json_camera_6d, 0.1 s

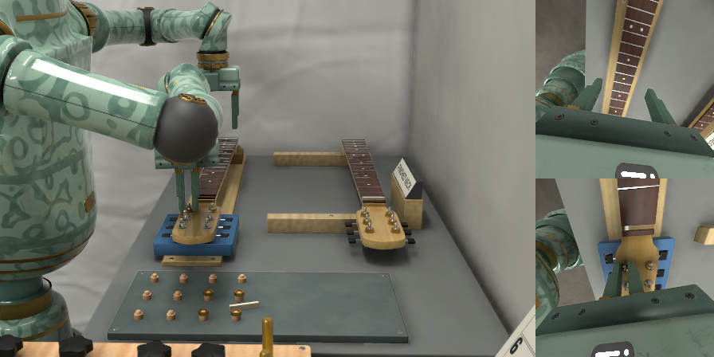R -144 46 1289, 1 96 28, 99 -4 12, 12. L -114 -120 1531, 1 96 29, 100 0 -3, 75. Base. Camera 469, -1 -96 -29
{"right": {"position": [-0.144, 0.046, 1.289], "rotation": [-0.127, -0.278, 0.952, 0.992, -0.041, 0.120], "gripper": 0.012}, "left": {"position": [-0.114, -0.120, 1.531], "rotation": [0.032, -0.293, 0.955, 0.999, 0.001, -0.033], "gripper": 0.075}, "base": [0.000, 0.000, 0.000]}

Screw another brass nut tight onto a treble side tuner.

{"right": {"position": [-0.142, 0.045, 1.289], "rotation": [0.052, -0.281, 0.958, 0.999, 0.008, -0.052], "gripper": 0.000}, "left": {"position": [-0.114, -0.119, 1.531], "rotation": [0.032, -0.294, 0.955, 0.999, 0.002, -0.033], "gripper": 0.075}, "base": [0.000, 0.000, 0.000]}
